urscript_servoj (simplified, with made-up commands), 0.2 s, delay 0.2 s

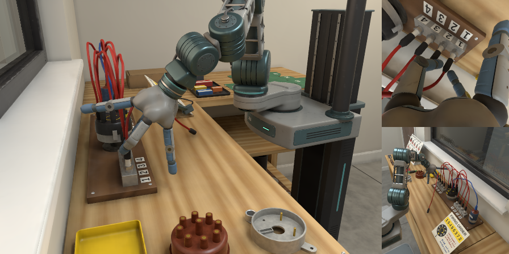R joints -18 -33 28 95 46 33 -50, 660 264 978, 58 -23 -78, 39 92 1, 19, tips 0 -19 157, 121 0 141, 0 19 157, -121 0 141. Torso joints 573. Base. Camera 755 963 1283, -32 -88 -36, -94 34 -2
servoj([-0.3117, -0.5789, 0.4956, 1.6588, 0.7988, 0.5842, -0.8716])
rq_move(224)
set_thumb([0.000, -0.019, 0.157])
set_index([0.121, 0.000, 0.141])
set_middle([0.000, 0.019, 0.157])
set_ring([-0.121, 0.000, 0.141])
set_torso([0.573])
set_base([0.000, 0.000, 0.0000])

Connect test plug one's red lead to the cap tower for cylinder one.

servoj([-0.3532, -0.6310, 0.4276, 1.7448, 0.8433, 0.6098, -0.8127])
rq_move(223)
set_index([0.124, 0.000, 0.139])
set_middle([0.000, 0.019, 0.158])
set_ring([-0.124, 0.000, 0.138])
set_base([0.000, 0.000, 0.0002])
